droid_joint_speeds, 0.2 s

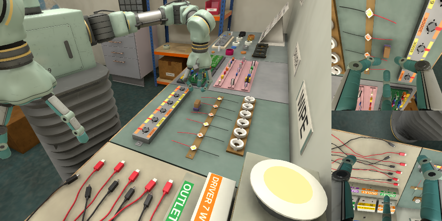R joints 101 34 -79 111 -121 128 124, 433 -132 224, 0 0 -100, 0 100 0, 142, tips 0 -82 147, 71 41 147, -71 41 147. L joints 102 74 -102 114 -121 107 -115, 405 408 105, 0 0 -100, -49 -87 1, 34, tips 0 28 146, 20 -12 145, -20 -12 145. Torso joints 305. Base. Camera 837 -156 470, -62 55 -56, 69 72 -6

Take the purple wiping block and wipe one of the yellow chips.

[0.00, 0.00, 0.00, 0.00, 0.00, 0.00, 0.00, 0.00, 0.000, 0.000, 0.000, 0.000, 0.000, 0.000, 0.000, 0.000, 0.000, -0.21, 0.00, -0.05, 0.03, -0.05, -0.29, -0.09, 0.88, 0.000, 0.016, 0.009, 0.035, -0.016, 0.012, -0.035, -0.016, 0.012, 0.000, 0.000, 0.000, 0.00]
